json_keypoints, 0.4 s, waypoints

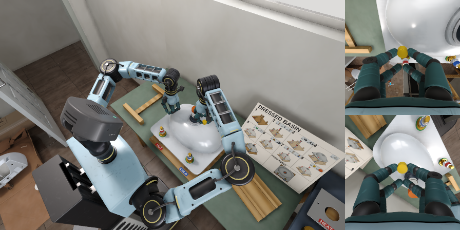R 477 -84 330, 1 0 -100, -74 67 -1, 16, tips 19 -16 131, 19 16 131, -19 8 128, -19 -7 128. L 435 115 254, -13 0 -99, -1 -100 0, 16, tips 19 16 131, 19 -16 131, -19 -9 129, -19 8 128. Base. Camera 85 -352 1013, 36 47 -81, 73 -68 -7
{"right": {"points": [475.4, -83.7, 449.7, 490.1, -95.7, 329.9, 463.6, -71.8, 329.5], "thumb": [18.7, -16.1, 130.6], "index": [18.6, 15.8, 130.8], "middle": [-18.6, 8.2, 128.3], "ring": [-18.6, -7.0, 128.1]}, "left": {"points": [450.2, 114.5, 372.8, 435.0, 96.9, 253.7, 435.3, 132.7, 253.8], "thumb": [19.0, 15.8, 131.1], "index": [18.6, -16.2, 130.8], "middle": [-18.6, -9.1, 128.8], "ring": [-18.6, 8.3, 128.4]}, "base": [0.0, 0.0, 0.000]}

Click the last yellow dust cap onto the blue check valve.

{"right": {"points": [386.9, -93.3, 371.9, 394.7, -99.6, 251.9, 378.9, -87.3, 251.9], "thumb": [18.7, -5.6, 126.6], "index": [18.6, -1.2, 123.5], "middle": [-18.6, 0.7, 124.8], "ring": [-18.6, 0.2, 124.7]}, "left": {"points": [344.3, 102.2, 351.5, 327.9, 92.4, 232.6, 328.1, 112.6, 232.6], "thumb": [19.0, 8.3, 128.6], "index": [18.6, -4.6, 126.2], "middle": [-18.6, -5.6, 127.4], "ring": [-18.6, 5.5, 127.1]}, "base": [0.0, -0.1, 0.000]}
